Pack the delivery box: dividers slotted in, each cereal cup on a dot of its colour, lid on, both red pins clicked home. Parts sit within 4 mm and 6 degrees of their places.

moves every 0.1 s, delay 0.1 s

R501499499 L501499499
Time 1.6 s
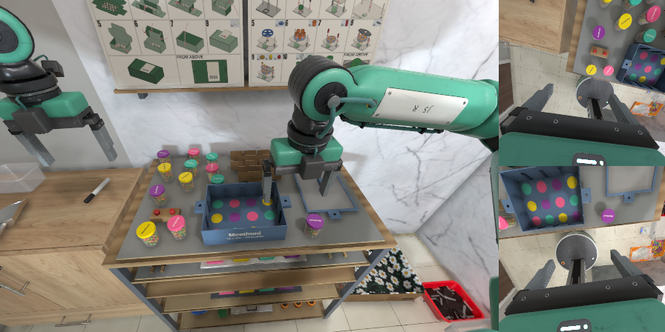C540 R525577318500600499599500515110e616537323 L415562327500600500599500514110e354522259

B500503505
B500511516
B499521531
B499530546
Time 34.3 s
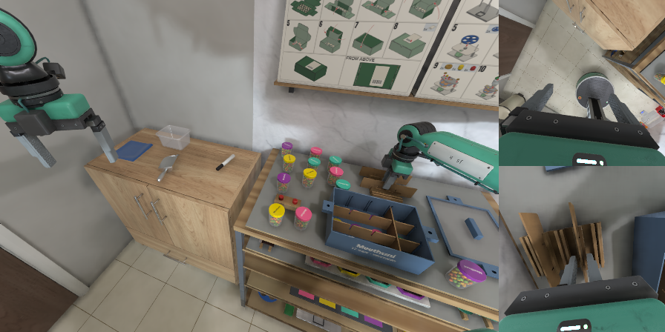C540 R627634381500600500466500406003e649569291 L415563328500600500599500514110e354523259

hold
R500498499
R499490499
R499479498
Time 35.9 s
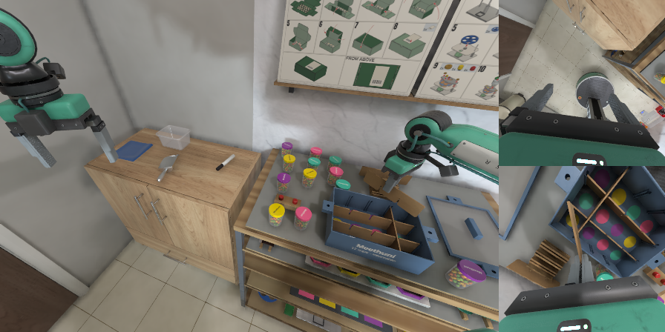C540 R606613354500600500408500462002e657563275 L415563328500600500599500514110e354523259

R475497470500528500500
R477498473500527500500
R484503480500520501500
R490506488500511501500
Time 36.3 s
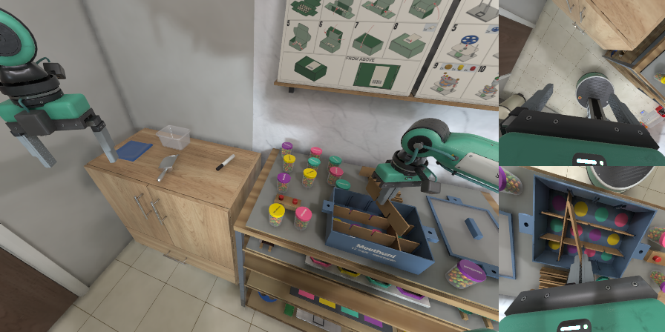C540 R596612342500600500400500501002e658563273 L415563328500600500599500514110e354523259

R496504494499505500500
R499501498
R499500499500500500500
hold
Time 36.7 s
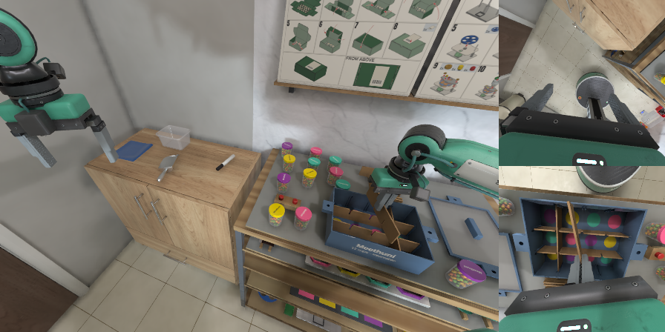C540 R594614340500600499400500508002e658563273 L415563328500600500599500514110e354523259

R500499499
hold
hold
hold
R500506499
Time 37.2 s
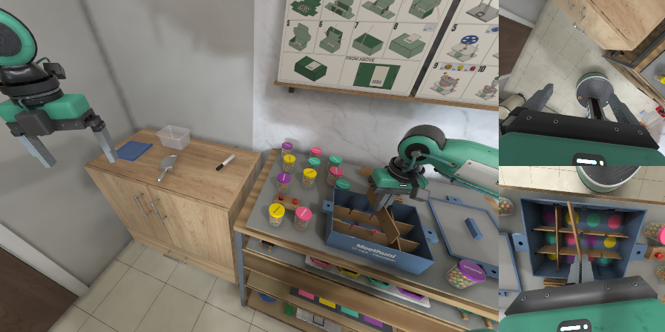C540 R594614340500600499400500508002e658563273 L415563328500600500599500514110e354523259

R500512499500501500500
R501510500500507500500
R501505499501514500500
R501502498501517500500
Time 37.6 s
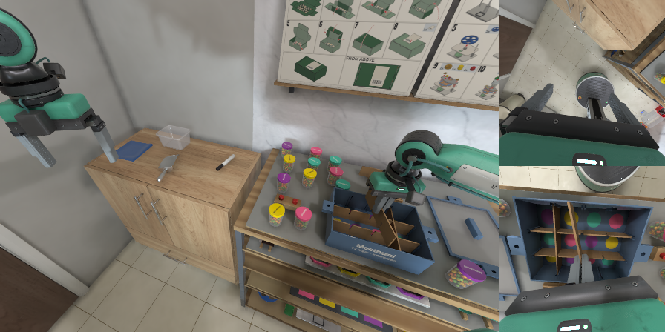C540 R595618340500600499401500515002e658564272 L415563328500600500599500514110e354523259

R501502498500516500500
R501505499500510500500
R500509499e500498503
R500515499
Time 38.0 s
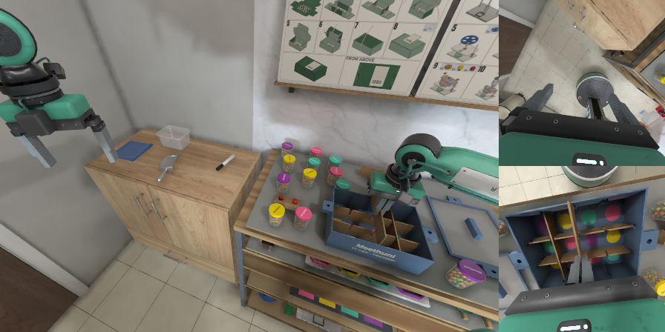C540 R595621340500600499406500534002e658563272 L415563328500600500599500514110e354523259

R500519500
R500523499
R500524498
R499519499
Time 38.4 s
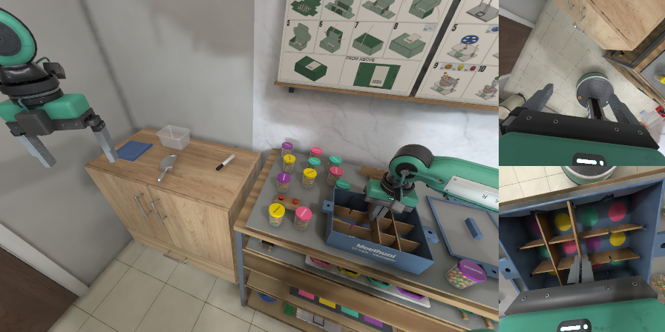C540 R595630340500600499406500534002e658565272 L415562328500600500599500514110e354523259

R499512499
R500505499
hold
hold
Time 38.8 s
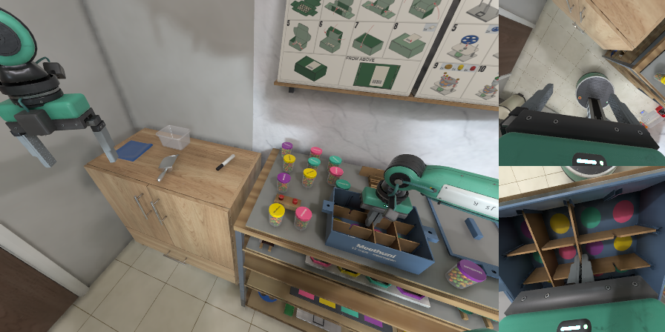C540 R595634340500600500406500534002e658565273 L415563328500600500599500514110e354523259

hold
R500499499
hold
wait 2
R500499499500500500519
